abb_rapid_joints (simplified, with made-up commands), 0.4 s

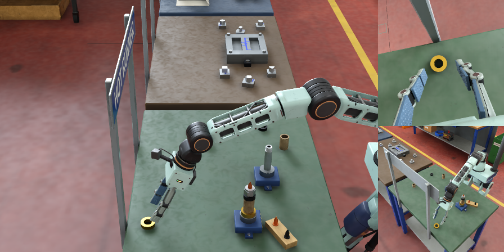R joints -22 60 -14 50 8 44 9, 799 199 64, 46 3 -89, 8 -100 0, 68. Torso joints 347. Base. Camera 665 1460 1179, 2 -84 -55, -100 -2 -1
MoveAbsJ [-22.4,59.8,-14.1,50.4,8.2,44.0,9.0], v10, fine, tool0;
g_MoveTo 67.8;
Set_torso [347.5];
Set_base [0.0,0.0,0.0];

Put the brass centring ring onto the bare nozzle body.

MoveAbsJ [-21.6,64.8,-14.0,43.9,8.3,43.2,9.6], v80, fine, tool0;
Set_base [-0.1,0.0,0.0];
